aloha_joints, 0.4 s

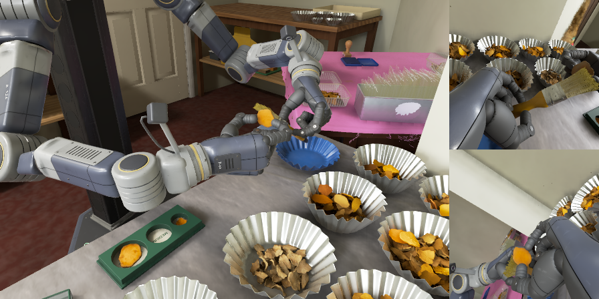R joints 51 36 -60 75 125 -52 5, 565 -102 172, -9 99 12, 100 9 0, 13, tips 17 27 106, 17 66 108, 6 45 64, -10 42 57, -22 42 52. L joints 23 47 -49 75 71 -59 23, 578 -25 108, -22 -73 -64, -96 29 0, 4, tips 17 -33 107, 19 -58 108, 6 -45 62, -10 -43 56, -22 -42 51. Torso joints 422. Base. Camera 787 -550 405, -49 71 -51, 83 56 -2
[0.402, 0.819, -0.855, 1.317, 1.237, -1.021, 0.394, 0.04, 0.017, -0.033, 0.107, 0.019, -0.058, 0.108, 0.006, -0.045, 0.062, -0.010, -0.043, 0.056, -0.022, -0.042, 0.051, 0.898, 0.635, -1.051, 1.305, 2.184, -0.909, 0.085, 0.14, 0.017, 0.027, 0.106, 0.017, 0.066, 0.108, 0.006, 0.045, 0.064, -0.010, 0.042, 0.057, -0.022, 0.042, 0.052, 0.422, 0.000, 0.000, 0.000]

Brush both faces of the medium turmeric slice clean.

[0.376, 0.790, -0.865, 1.303, 1.214, -0.982, 0.388, 0.00, 0.018, -0.041, 0.103, 0.020, -0.051, 0.104, 0.006, -0.045, 0.063, -0.010, -0.043, 0.056, -0.021, -0.041, 0.051, 0.898, 0.635, -1.051, 1.305, 2.184, -0.909, 0.085, 0.00, 0.017, 0.030, 0.105, 0.018, 0.062, 0.106, 0.006, 0.045, 0.064, -0.010, 0.042, 0.057, -0.021, 0.042, 0.052, 0.422, 0.000, 0.000, 0.000]
